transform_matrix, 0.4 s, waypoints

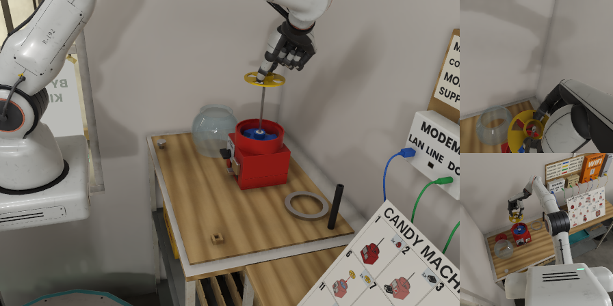R 673 88 340, -31 27 -91, 69 73 -2, 23, tips 22 36 176, 22 96 178, 9 64 89, -15 61 80, -31 59 73. Base. Camera 248 -882 701, 28 81 -51, 95 -30 5
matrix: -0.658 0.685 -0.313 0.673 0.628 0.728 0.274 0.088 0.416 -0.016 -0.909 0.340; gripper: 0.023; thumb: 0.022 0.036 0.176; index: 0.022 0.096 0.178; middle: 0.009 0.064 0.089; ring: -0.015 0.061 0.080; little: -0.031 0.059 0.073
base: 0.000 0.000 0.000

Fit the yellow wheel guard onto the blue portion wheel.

matrix: -0.825 0.410 -0.388 0.674 0.380 0.912 0.156 0.089 0.417 -0.019 -0.909 0.218; gripper: 0.007; thumb: 0.023 0.052 0.172; index: 0.023 0.081 0.174; middle: 0.009 0.063 0.089; ring: -0.015 0.061 0.079; little: -0.030 0.059 0.073
